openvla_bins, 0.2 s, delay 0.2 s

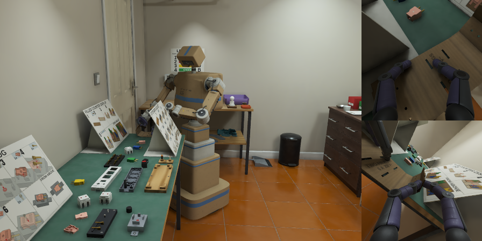R -307 32 2077, -5 24 -97, -70 -70 -13, 0, tips 0 -6 145, 0 7 146. L -179 98 1987, -40 82 -40, -82 -13 55, 46, tips 0 32 146, 0 -31 147. Base. Camera 587, 0 -97 -24

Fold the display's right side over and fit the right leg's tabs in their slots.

131 129 128 131 121 156 0 128 128 128 128 128 128 128 128 128 128 128 128 106 128 128 128 128 128 128 128 128 128
